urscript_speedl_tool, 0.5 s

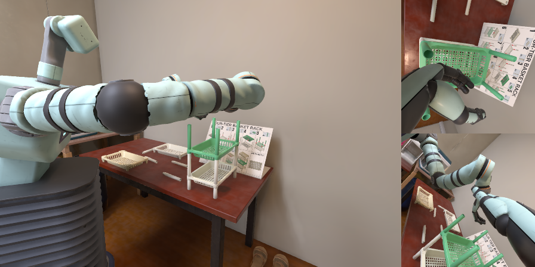R 22 117 634, -23 87 43, -40 -49 77, 25, tips 47 87 62, 22 120 82, 4 129 86. L 26 101 894, 88 4 48, 14 -98 -17, 38, tips 12 -14 105, 20 -64 105, 6 -64 105. Base. Camera 1109, 0 24 97, 100 -2 0

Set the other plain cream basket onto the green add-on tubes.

speedl(in_tool([0.000, 0.000, 0.000, 0.00, 0.00, 0.00]), a=5) # right
rq_move(176) # right
set_thumb([0.000, 0.000, 0.000]) # right
set_index([0.000, 0.000, 0.000]) # right
set_middle([0.000, 0.000, 0.000]) # right
speedl(in_tool([0.068, 0.004, 0.019, 0.10, 0.37, -0.61]), a=5) # left
rq_move(135) # left
set_thumb([0.000, 0.000, 0.000]) # left
set_index([0.000, 0.000, 0.000]) # left
set_middle([0.000, 0.000, 0.000]) # left
set_base([0.000, 0.000, 0.000])
